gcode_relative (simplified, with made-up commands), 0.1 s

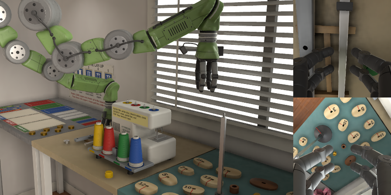R 464 -587 391, 0 0 -100, 66 75 0, 30, tips 19 -23 147, 18 23 146, -18 23 146, -18 -23 146. L 575 81 26, 1 0 -100, 7 -100 0, 29, tips 18 23 147, 18 -22 147, -18 -23 147, -18 22 147. Base. Camera -457 -1275 606, 67 71 -22, 73 -69 1

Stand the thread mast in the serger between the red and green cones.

T1 G91 G1 X0.0 Y0.0 Z0.0 A0.0 B0.0 C0.0 S29.7
T2 G91 G1 X-0.2 Y0.0 Z-1.2 A-0.2 B0.3 C-0.3 S18.8
